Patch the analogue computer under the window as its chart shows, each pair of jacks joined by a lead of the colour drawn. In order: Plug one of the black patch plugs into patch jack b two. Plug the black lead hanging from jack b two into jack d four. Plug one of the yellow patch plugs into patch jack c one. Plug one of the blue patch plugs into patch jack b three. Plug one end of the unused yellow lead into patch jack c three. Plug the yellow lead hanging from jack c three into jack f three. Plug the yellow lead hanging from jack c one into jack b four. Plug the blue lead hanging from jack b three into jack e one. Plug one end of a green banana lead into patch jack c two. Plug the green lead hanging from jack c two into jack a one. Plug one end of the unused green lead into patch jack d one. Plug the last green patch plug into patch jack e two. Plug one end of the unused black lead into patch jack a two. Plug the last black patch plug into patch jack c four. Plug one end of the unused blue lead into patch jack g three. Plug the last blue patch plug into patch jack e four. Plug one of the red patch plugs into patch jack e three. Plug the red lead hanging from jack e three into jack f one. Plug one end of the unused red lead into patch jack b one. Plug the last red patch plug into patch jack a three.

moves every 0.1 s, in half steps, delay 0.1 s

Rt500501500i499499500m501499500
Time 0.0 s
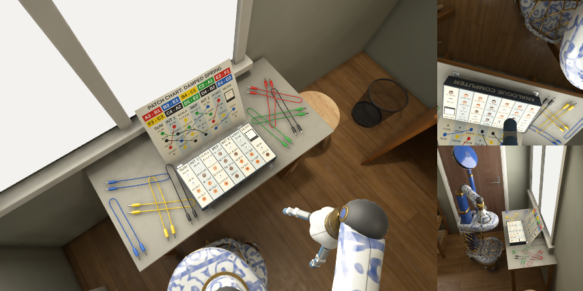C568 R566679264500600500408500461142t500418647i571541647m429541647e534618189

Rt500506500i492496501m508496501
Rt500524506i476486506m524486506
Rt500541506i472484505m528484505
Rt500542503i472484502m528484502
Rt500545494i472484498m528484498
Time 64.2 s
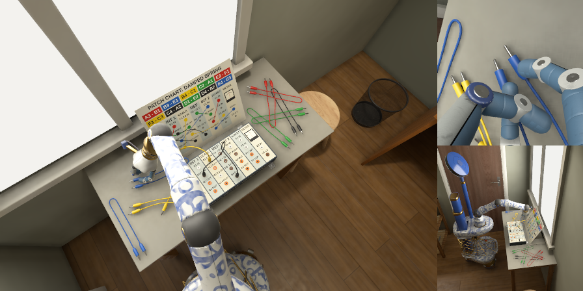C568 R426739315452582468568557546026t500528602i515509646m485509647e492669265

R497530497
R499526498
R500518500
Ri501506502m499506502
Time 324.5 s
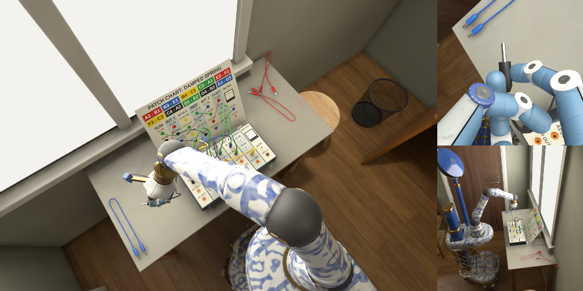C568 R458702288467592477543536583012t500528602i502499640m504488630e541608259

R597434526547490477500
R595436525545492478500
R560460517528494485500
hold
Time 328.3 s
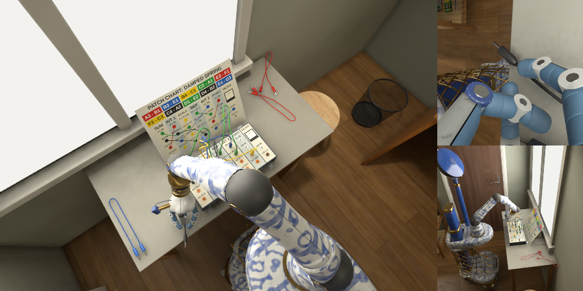C568 R474738269501574433498567574026t500528602i515508646m485509646e519632279

R502502455
R503508457
R503520472
R500528489
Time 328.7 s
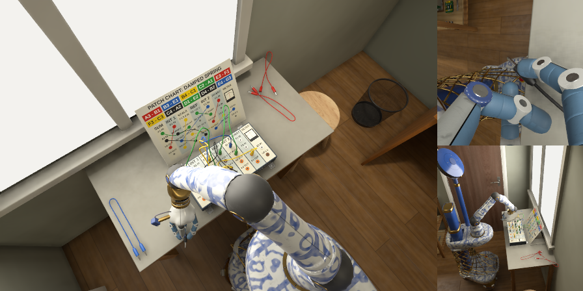C568 R474740260502574433498567574025t500528602i515508646m485509646e518631276

R487520501
R474506505
R468500508
R468500508
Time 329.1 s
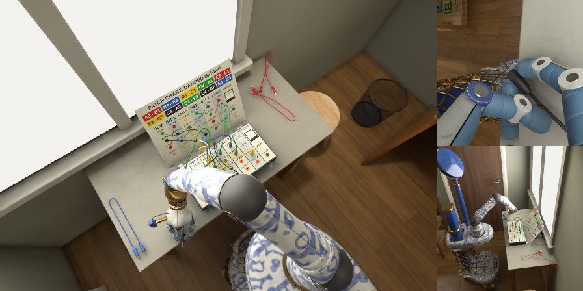C568 R470743260502574433498567574025t500528602i515508646m485508646e515635277

R468500508
R472498506
R485486505
R497474503
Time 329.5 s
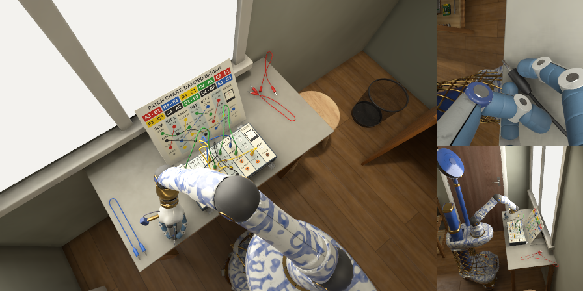C568 R464742262502574433498567574025t500528602i515508646m485508646e513637277

R506474513501506502500
R511482524500512500500
R512490527500518500500
R511496526500520500500e513488505
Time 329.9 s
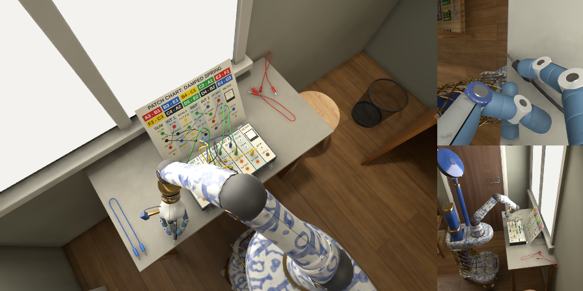C568 R466737266496575433504567574026t500528602i515508646m485508646e517633278

R509500516500512500500
R502500505500504500500
hold
hold
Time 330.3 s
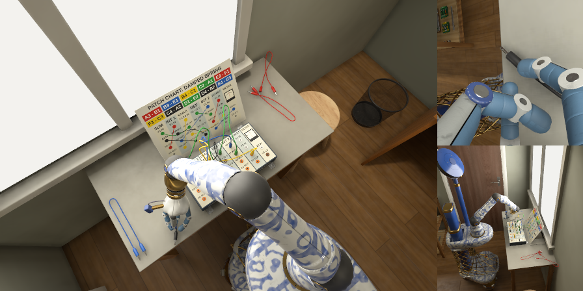C568 R467737268493574434508567574025t500528602i515508646m485508646e518632278

hold
hold
hold
R498508486500498500500
